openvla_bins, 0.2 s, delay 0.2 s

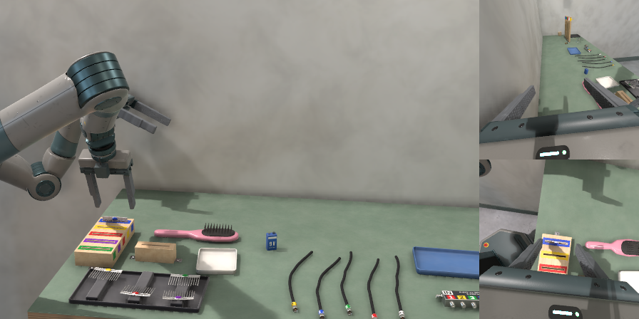R -339 117 1813, 5 78 62, 99 3 -13, 85. L -240 -104 1988, 88 46 -8, -19 21 -96, 128. Camera 807, 1 -95 -33

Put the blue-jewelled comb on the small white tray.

128 130 129 127 128 128 169 128 128 128 128 128 128 255
